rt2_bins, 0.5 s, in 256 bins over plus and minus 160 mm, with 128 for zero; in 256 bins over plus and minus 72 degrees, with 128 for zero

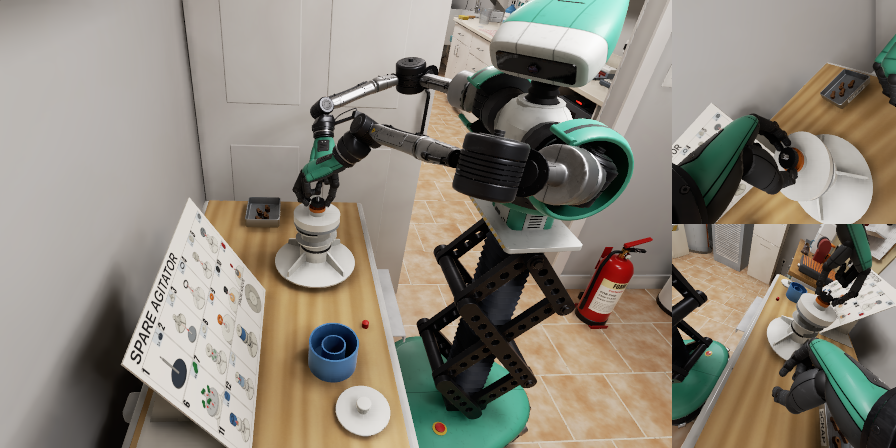R 450 -190 139, -21 4 -98, 17 99 0, 8, tips 15 30 124, 15 63 125, 6 43 74, -10 40 66, -22 39 60. L 511 22 212, 0 -1 -100, -98 21 -1, 33, tips 15 -22 124, 24 -71 125, 6 -71 125, -10 -41 62, -22 -40 57. Base. Camera 571 923 751, -10 -83 -56, -99 8 6

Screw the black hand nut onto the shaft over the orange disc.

0 128 128 128 128 128 128 233 128 128 128 128 128 128 128 128 128 128 128 128 128 128 128 127 129 128 127 129 233 166 128 128 128 128 128 128 128 128 128 128 128 130 128 128 129 128 128 128
